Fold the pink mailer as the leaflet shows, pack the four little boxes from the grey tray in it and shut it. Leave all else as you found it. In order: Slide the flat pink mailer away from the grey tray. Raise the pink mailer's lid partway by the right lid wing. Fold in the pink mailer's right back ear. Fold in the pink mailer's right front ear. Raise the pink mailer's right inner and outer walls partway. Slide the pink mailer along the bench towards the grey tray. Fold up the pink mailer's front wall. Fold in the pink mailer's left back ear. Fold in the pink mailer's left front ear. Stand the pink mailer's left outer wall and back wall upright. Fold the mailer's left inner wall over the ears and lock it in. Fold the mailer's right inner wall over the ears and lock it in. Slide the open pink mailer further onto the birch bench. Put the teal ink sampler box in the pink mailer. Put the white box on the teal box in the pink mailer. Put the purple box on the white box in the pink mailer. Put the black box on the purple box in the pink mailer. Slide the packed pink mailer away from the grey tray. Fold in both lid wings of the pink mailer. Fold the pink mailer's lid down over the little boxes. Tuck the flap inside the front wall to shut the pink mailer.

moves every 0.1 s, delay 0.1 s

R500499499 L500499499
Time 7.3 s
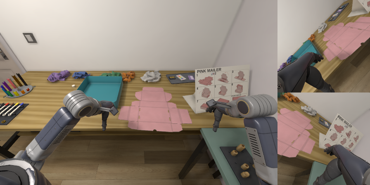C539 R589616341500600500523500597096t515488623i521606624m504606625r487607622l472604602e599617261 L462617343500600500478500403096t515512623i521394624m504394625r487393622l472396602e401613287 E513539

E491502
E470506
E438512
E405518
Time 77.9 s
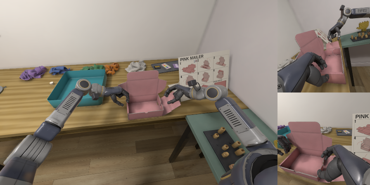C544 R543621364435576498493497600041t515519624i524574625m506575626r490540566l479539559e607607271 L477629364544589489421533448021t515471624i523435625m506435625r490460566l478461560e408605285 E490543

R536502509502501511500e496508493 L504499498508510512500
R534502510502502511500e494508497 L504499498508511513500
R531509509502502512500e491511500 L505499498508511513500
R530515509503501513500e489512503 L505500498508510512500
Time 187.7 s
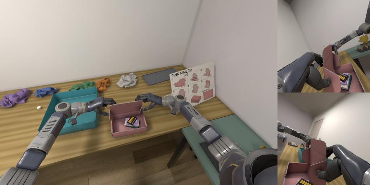C544 R501638362422561492439426528046t517517624i524578625m506578625r490540566l479539560e583619291 L459637355568572512437567460048t516485624i524422626m506422625r490460566l478461559e402617265 E490543

R503514486512493504500t499500501 L505513484511505502500
R502515488512492501500t499499501 L504515486510504502500
R501515490513492497500t498498500 L504516488509504503500
R501515492512491494500 L504518489508503503500i500500501
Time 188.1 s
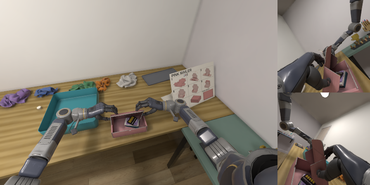C544 R502643357420560493440420506045t517518625i524578625m506578625r490540566l479539560e580621290 L460642349567571519433570476046t516483624i524422625m506422625r490460566l478461559e404621260 E490543

R502516493512491492500 L503519490507502503500t499500501
R501514494511492492500t498498500e503491510 L503518492507502503500t499501501
R501513494510493492500 L503517492506502503500
R501509496507495494500 L502513494504501502500t499503501
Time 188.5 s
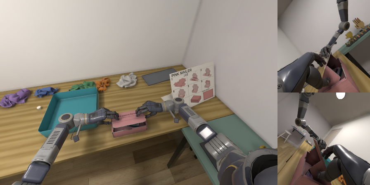C544 R503650354428569495432428485049t515515625i524578625m506578625r490540566l479539560e580618294 L462649345565572525429569487045t515482624i524422626m506422625r490460566l478461559e406624257 E490543

Rt499501499 Lt500503500
R500500499
Rt499503499 Lt501502500
Rt500503500m500499500 L500500499t501502500
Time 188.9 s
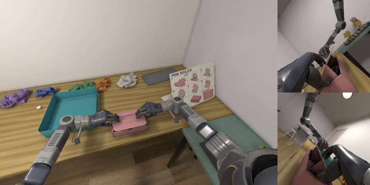C544 R503652353431572496430432479050t515514624i524578625m506578625r490540566l479539560e581617295 L462652344564572526428568489047t514484625i524422626m506422625r490460566l478461559e407626256 E490543

R500499499501500499500t500505500i500498500m500498500l500500499 L500500499500500501500
R499495499502500494500t500501500i500499500m500499500l500500499 L500498499499500506500e492494502
R499490500504500487500t500499500i500501500m500502500l500500501 L500495499497500512500
R499489500504500485500t500497500i500502500m500504500l500500501 L499495498496500516500i500501499
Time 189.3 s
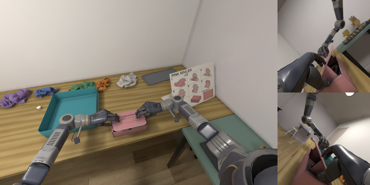C544 R503651353436577497425437478049t515513624i524578625m506577625r490540566l478539559e582617294 L462651344560576525424564488049t515485624i524421626m506422625r490460566l478461559e406625256 E490543

R500492500502501487500t500497500i500504500m500505500 L499497498496500517500t500499500
R501496497500505491500t500494500i500507500m500508500 L499500499495501517500
R501498495498509494500t500486500i500515500m500515500 L499503498493501517500i500504500
R501499492496512495500t500483500i500515501m500518500e512502485 L500506497493501517500e488480518
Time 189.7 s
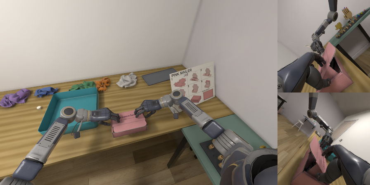C544 R504649354449586501415451479058t515510624i524582625m506583625r490540566l478539560e587613295 L460651344542589519412545485049t515485625i524420625m506422625r490460566l478461559e400619258 E490543

R501500490494515496500i500511500e513503482 L499508497493502517500
R501499490494517498500i500507500e512505479 L498508498493502515500i500504500
R500499490494517498500m500502500 L498508498494501513500
R500499490494517497500 L499507498495501512500
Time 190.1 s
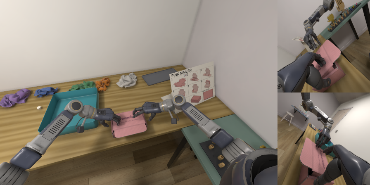C544 R504649351455589505411455502092t514493624i524599626m506600625r490540566l478539560e592615287 L459655343519598508403520483048t515485625i524421625m506422625r490460566l478461559e396611266 E490543

R500499490494517497500 L499506497495502510500i501503500
R500500491494517497500 L499504498497501507500
R499500491494516496500 L500502499
R496500491494516494500 L500501499499500501500
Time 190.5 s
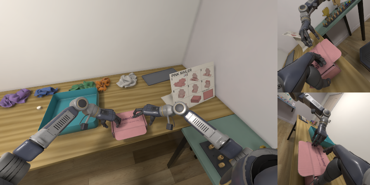C544 R505649346462592507413462532094t514493624i524601626m506601625r490540566l478539560e596616278 L458657342504600501401504484047t515484624i524423625m506422625r490460566l478461559e396607272 E490543

R492500492494516493500e508487510
R487500492494515492500e500492515 Li499500500
R484500493494514491500e488503515
R481501494494515490500
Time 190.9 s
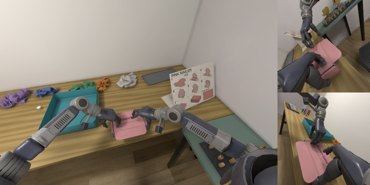C544 R501649343474596506420475554094t514493624i524601626m506601625r490540566l478539560e599612281 L458657342504600500401504484047t515484624i524424625m506422625r490460566l478461559e396606272 E490543

R480501494494515490500 Li500499500
R480502494494515490500
R479502495494515490500
R480504496495514491500 Li500499501
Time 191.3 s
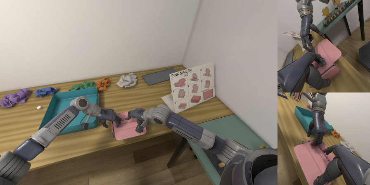C544 R494650341488599502429490570094t514493624i524601626m506601625r490540566l478539560e588617288 L458657342504600500401504484047t515484624i524423625m506421625r490460566l478461559e396606272 E490543

R481505495495512492500 Li500498501
R486505496496508494500 Lm501501500
R492506498499504496500
R497510500500502498500
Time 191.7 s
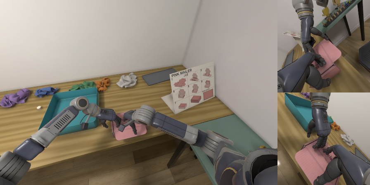C544 R486653339500600496443504582094t514493624i524601626m506601625r490540566l478539560e576618297 L458657342504600500401504484047t515484624i524422626m507422625r490460566l478461559e397606272 E490543

R500513500 Li499498500m499500500
R501509500
hold
Li500498500
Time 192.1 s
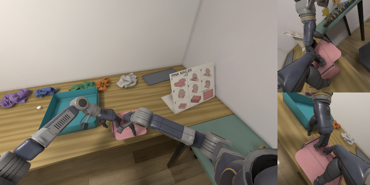C544 R486656340501600496444504583094t514493624i524601626m506601625r490540566l478539560e574619297 L458657342504600500401504484047t515484624i523423626m506422625r490460566l478461559e396606272 E490543

R500501500
Rm500501500 Lt500503500i500495500m500497500
L501494500t500512500i500485499m500487500
L501486501t500517500i500475498m501477499
Rm500502500 L501487507498495500500t500514500i500485499m500485500
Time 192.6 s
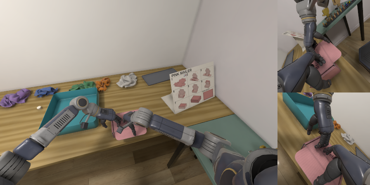C544 R486657340501600496444504583093t514492624i524601626m506600625r490540566l478539560e574619297 L458656342504600500401504484064t515492625i523412625m506414625r490460566l478461559e396606273 E490543

Rm500503500 L501494512495490500500i500496501m500495500
L502498515492486500500i500503501
L502499516491484500500
L502500516491483499500e506492513
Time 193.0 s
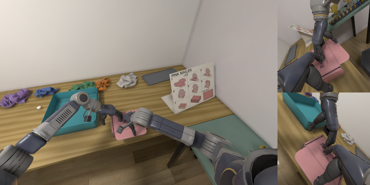C544 R486657340501600496444504583093t514492624i524601626m506600625r490540566l478539560e574619297 L459653347504600491405501468084t515502625i523403625m506404625r490460566l478461559e397604276 E490543

Rm500503500 L502500515491483499500
L502499515491484500500
Rm500503501 L502499515491484500500
L502500515491483500500
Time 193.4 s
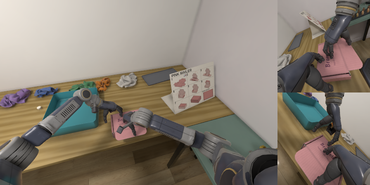C544 R486657340501600496444504583094t514492624i524601626m506601625r490540566l478539560e574620297 L459653353508598480415497448084t515503625i523404625m506404625r490460566l478461559e400601282 E490543

L501500515491483500500
Rm500503500 L501500515491484500500
R500501499499500500500 L501500514491484500500
L501500512493486500500
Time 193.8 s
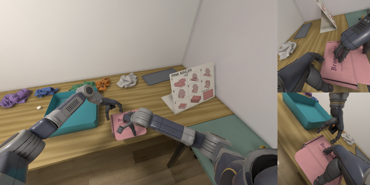C544 R486657340501600496444504583094t514492624i524601626m506601626r490540566l478539560e574620297 L460653360515594469430488429084t515503625i523404625m506404625r490460566l478461559e404598287 E490543

Rm500504500 L501502510495489499500
L501509505497494499500
L501515501499498500500e506502503
R501502499501500500500m500503499 L500516498
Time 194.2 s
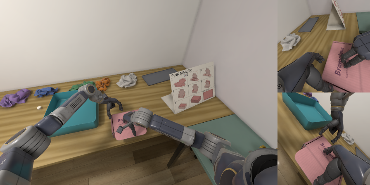C544 R485657340501600496444504583094t514492624i524601626m506602626r490540566l478539560e574620297 L461655364521591464442482420084t515503625i523404625m506404625r490460566l478461559e408598290 E490543

R501503499504500501500e504501497 L500514497
R500505498509500502500 L501510496
R500506497514499504500m500501500 L501506497
R500506496517499505500t501504501i500501500m500497501l501500499
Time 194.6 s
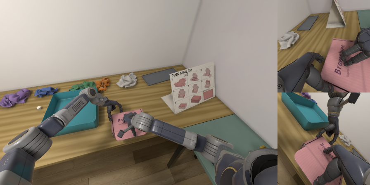C544 R486658340499600506444494583096t514492624i524601626m506604625r490540566l478539560e575621294 L461661364521591464443481420085t516504624i523404625m506404625r490460566l478461559e409599289 E490543

R500507496518500505500t501511503i500498501m500494501r500500498l501501498 L501504496t499498500
R500508498518500504500t501517503i499495501m500491501r500500497l501500497 Lt499497500
R500508500518500504500t501517503m500493500r500500497l501500497e506510471
R499507502516500504500t501498500i500503499m500503500r500500502l500500501 L500504498
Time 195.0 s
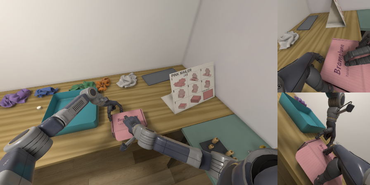C544 R485660340493595532445470578085t513497625i523597627m506597626r490540564l479539558e578627281 L461661364520591464443481420085t514504624i523404625m506404625r490460566l478461559e409599290 E490543

R498505502512500504500t504493499r500500502l500500502 Lt501496501
R498504502507500503500t505493499r500500502
R500504500502500501500t506495499r500500501l500500501 Lt501495501
R501502497494500499500
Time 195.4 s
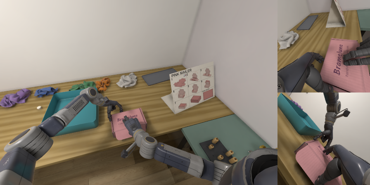C544 R485661341489589545446457572093t511493624i523601626m506601626r490540565l479539559e579630273 L461661364520591463443481420085t514504624i523404625m506404625r490460566l478461559e410599290 E490543

R502500494487500497500t507496499 Lt501494501
R502500489488500498500t508495499
R503499487492500499500 Lt501493502
R503500490498500500500t502500500
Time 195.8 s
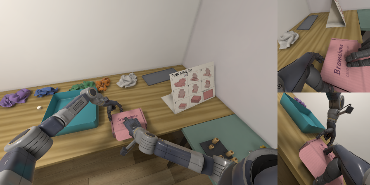C544 R486661337492595531445470578096t518490624i523602625m506601626r490540566l479539560e580628277 L461661364520591463443481420086t515505624i523404625m506404625r490460566l478461559e410599290 E490543

R502502494503500501500t497502500
R501502497504500501500t496503500i500498500 Lt500492501
R500501499i501498500m500499499
Rt499501501 Lt499492501
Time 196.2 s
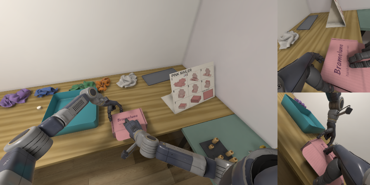C544 R486661335491594533445467577095t516492624i523602625m506601626r490540566l479539560e581628275 L461661364520591463443481420085t516504624i523404625m506404625r490460566l478461559e409599290 E490543

Rt499500501i501498501
Ri500497501 Lt499492501
hold
Lt498491501
R501500500
hold
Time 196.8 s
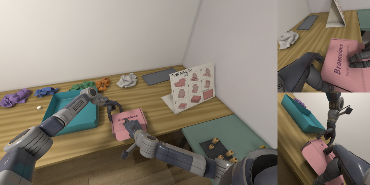C544 R486661335491594533445467577094t515492624i524602625m506601625r490540566l479539560e581628275 L461661364520591463443481420084t516503624i523404625m506404625r490460566l478461559e409599290 E490543

Ri501497501 Lt498491501
R501500499
hold
R501500501499499499500 Lt498490501
R502499504496496499500i500497501
R502498505498496499500
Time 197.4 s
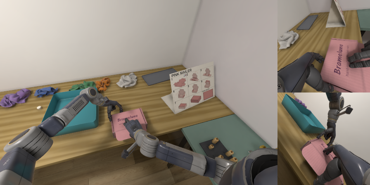C544 R487661336491594532444469577094t515492624i524601625m506601625r490540566l479539560e581628276 L461661364520591463443481420084t516503624i523404625m506404625r490460566l478461559e409599290 E490543

R501497505505497501500 Lt497490501
R499496504510499501500i499499500
R498495504513500501500i499501499
R496495505513499499500i499502499 Li501500500
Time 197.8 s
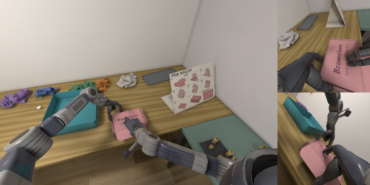C544 R486660338490591540441462572095t515489623i524598626m506601625r490540566l479539560e583627276 L461661364520591463443480420084t515503624i523404625m506404625r490460566l478461559e409599290 E490543

R495495506510499498500t501505501
R494493507506499496500t501507502i500502500
R494489508503498493500t501510503 Li502502501
R494488508499498492500t501512503 Li502503501
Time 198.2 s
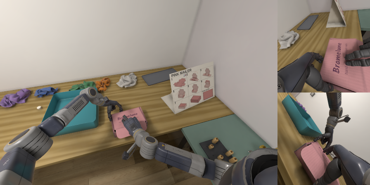C544 R485657341494586550438457566096t514485622i523601625m506601625r490540566l479539560e580629274 L460661364521591463443481420084t516502624i522402625m506404625r490460566l478461559e409599290 E490543

R494490509497498493500t501515504
R494492509496498494500t501516505 Li503504501
R495494509495499494500t501517505 Lt497492501i503505501
R495495507496499496500t501516504e491496516 Li503506501
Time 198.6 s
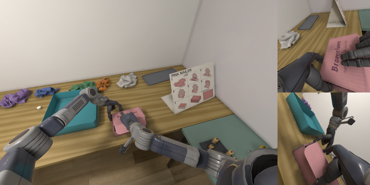C544 R483653344502589545432468566096t514488623i523602626m506601625r490540566l479539560e576627283 L460661364521591464444481420084t515501625i523401625m506404625r490460566l478461559e409599290 E490543

Rt501516504e495499506
R498500502i501499500 Lt496493501i503507501
Rt502515503 Lt497493500i503507501
Li503508501
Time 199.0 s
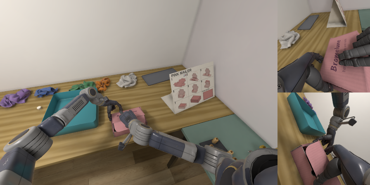C544 R482652346503590544431471566094t515493624i523602625m506601625r490540566l479539560e574626286 L460661364521591464444481420084t515502625i523402625m506404625r490460566l478461559e409599290 E490543

R499502501
Rt501511501
R500502503497500500500t500511501i502497501 Li503508501
R501502508491501501500t500510501
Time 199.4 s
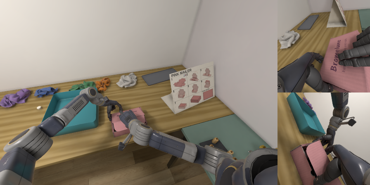C544 R482652346503590543431470566092t516495625i523603625m506601625r490540566l479539560e574627286 L460661364521591464444481420084t514502624i524403625m506404625r490460566l478461559e409599290 E490543

R501502512487502502500i502496501 Lt498492501
R501503514486502501500t499509502 Li503509501
R500504514488501499500t498510502i500495501
R498506513491501496500 Li503511502
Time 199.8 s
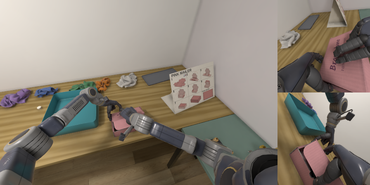C544 R482651349500596529433478571095t517492624i525603625m506601625r490540565l479539560e574624291 L460661365521591464444481419084t515502624i523401625m506404625r490460566l478461559e409599291 E490543

R497507511492499495500t497513503 Lt497493502i503512502
R496509509490495495500i499495502
R496512507488491496500t497514503 Li503513502
R495514506486489497500t496515503 Lt498496501i503511502
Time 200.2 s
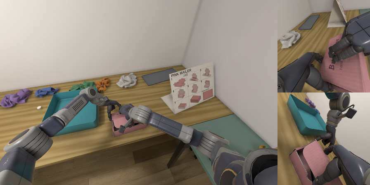C543 R480651353500598519429486569096t518490624i522601625m506601625r490540566l479539560e572619299 L460661365521591464445481419085t515502625i522400625m506404625r490460566l478461559e409599291 E490543

R495516505487490496500t494516503i503497501 Lt500491501i502509502m500504500r500500499
Rt493517503i503498501 Lt501483501i502513502m500509500r500500497l501499497
R496517499493497493500t492517503i505498501 Lt501473500i502518502m500513499
Rt491518502i506499501 Lt500477500i503517502m500508499r500500497
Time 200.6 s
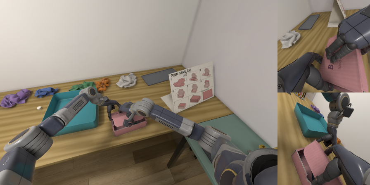C543 R479651354495599512423488562095t519490624i518599625m506601625r490540566l479539560e573616302 L459660365520591464445480419082t515501625i520400624m506408625r490460565l478461558e408599291 E490543

Rt491518502i507499501 Lt500485501i504513502m500501500r500500497l501500498
Rt491517502i508498501 Lt499491501i505510502m501497501l500500498
R497516499495498492500t491516502 Lt499495501i505509502m501496501r500500497l500500498
R497512498500495493500i509497502 Lt499497500i505508502m501495500l500500498
